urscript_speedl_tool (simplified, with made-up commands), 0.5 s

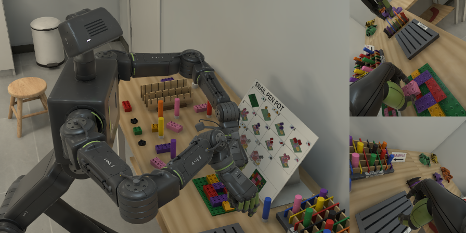R 206 960 1010, 1 100 0, 80 0 -60, 26, tips 15 18 124, 15 75 125, 6 44 74, -10 40 66, -21 39 60. L 194 1050 1258, -5 99 11, -30 -12 95, 16, tips 15 -25 124, 15 -66 125, 7 -45 63, -10 -42 56, -22 -42 51. Base. Camera 1143, 1 54 84, 100 -2 0

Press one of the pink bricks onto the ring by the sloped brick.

right: speedl(in_tool([0.000, 0.000, 0.000, 0.00, 0.00, 0.00]), a=5)
right: rq_move(186)
right: set_thumb([0.000, 0.000, 0.000])
right: set_index([0.000, 0.000, 0.000])
right: set_middle([0.000, 0.000, 0.000])
right: set_ring([0.000, 0.000, 0.000])
right: set_little([0.000, 0.000, 0.000])
left: speedl(in_tool([0.026, -0.066, 0.045, -0.01, 0.00, 0.00]), a=5)
left: rq_move(253)
left: set_thumb([0.000, 0.000, 0.000])
left: set_index([0.000, 0.000, 0.000])
left: set_middle([0.000, 0.000, 0.000])
left: set_ring([0.001, -0.002, -0.002])
left: set_little([0.000, 0.000, 0.000])
set_base([0.000, 0.000, 0.000])
